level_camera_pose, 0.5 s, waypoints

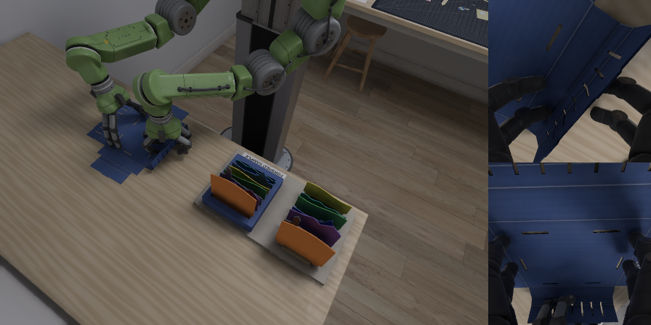R -313 733 618, 29 94 -17, 49 0 87, 126, tips 19 -74 147, 18 74 146, -18 74 147, -18 -74 147. L -182 738 545, 0 100 3, 100 0 4, 45, tips 19 30 130, 18 -31 131, -18 -28 131, -18 31 130. Base. Camera 1574, 5 82 56, 100 -6 0
R422683404529594483549500587126t500500500i500500500m500500500r500500500 L454684386500600503600500504045t500500500i500500500m500500500r500500500 B500500500

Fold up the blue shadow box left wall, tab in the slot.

R422685405530594483550500587117t501508503i500481505 L451674388493599507596509472047t500502501m500496499
